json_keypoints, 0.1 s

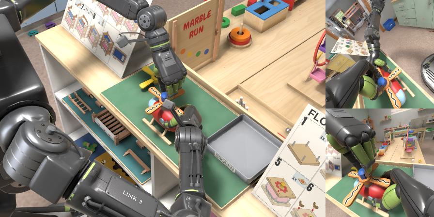R 449 -31 77, -19 71 -68, 96 28 2, 44, tips 15 18 124, 21 77 125, 4 76 125, -12 71 122, -27 73 109. L 443 0 153, -1 1 -100, -1 100 1, 9, tips 10 -30 123, 16 -65 125, 6 -44 68, -9 -40 60, -20 -39 55. Base. Camera 17 -716 994, 34 59 -73, 87 -50 0
{"right": {"points": [471.7, -116.1, 158.6, 418.0, -40.4, 76.1, 479.2, -22.5, 77.3], "thumb": [15.3, 17.9, 124.1], "index": [20.8, 77.0, 125.2], "middle": [3.9, 76.4, 125.3], "ring": [-12.1, 71.3, 121.6], "little": [-27.4, 73.0, 109.3]}, "left": {"points": [443.6, -1.1, 273.2, 442.9, 14.2, 153.3, 443.1, -14.9, 153.1], "thumb": [10.4, -30.0, 123.3], "index": [15.9, -64.6, 124.9], "middle": [6.5, -43.6, 68.4], "ring": [-9.4, -40.1, 60.5], "little": [-20.4, -39.2, 54.9]}, "base": [0.0, 0.0, 0.000]}

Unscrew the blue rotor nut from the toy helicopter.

{"right": {"points": [471.2, -115.3, 152.9, 424.5, -38.0, 70.2, 471.2, -24.3, 71.0], "thumb": [12.6, 52.0, 113.2], "index": [20.0, 58.1, 121.3], "middle": [3.9, 65.7, 122.1], "ring": [-11.7, 67.3, 120.7], "little": [-27.3, 72.9, 109.3]}, "left": {"points": [443.6, -1.0, 274.2, 441.4, 9.3, 154.2, 445.0, -10.4, 154.1], "thumb": [20.1, -67.0, 105.1], "index": [22.8, -27.6, 105.1], "middle": [6.5, -43.6, 65.8], "ring": [-9.9, -40.6, 57.7], "little": [-20.5, -39.3, 53.5]}}
